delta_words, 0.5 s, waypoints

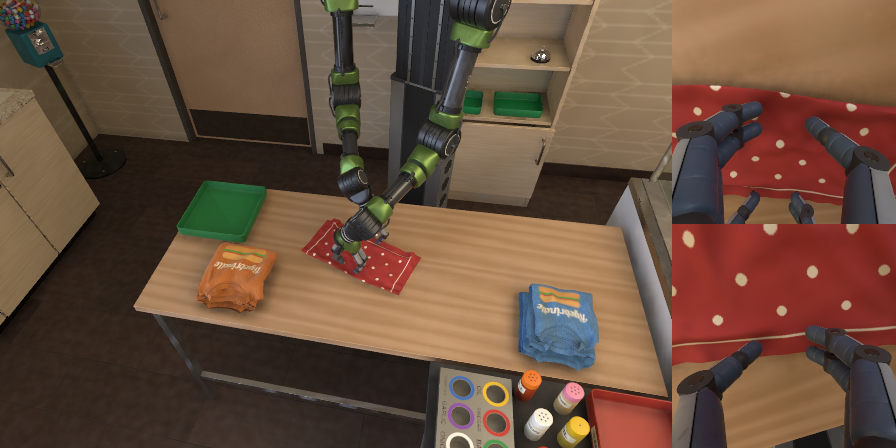R 51 1165 1022, -3 100 2, -84 -4 55, 44, tips 0 -31 145, 12 30 147, -12 30 147. L -24 1165 910, 3 100 -2, -84 3 54, 43, tips 0 30 145, 12 -30 147, -12 -30 146. Base. Camera 1190, -4 73 68, 100 6 0

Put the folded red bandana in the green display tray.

R right 1 down 9 tipaway 0 open 1t500501500i500500500m500500500 L down 9 open 1t500500500i500500500m500500500 B500500500
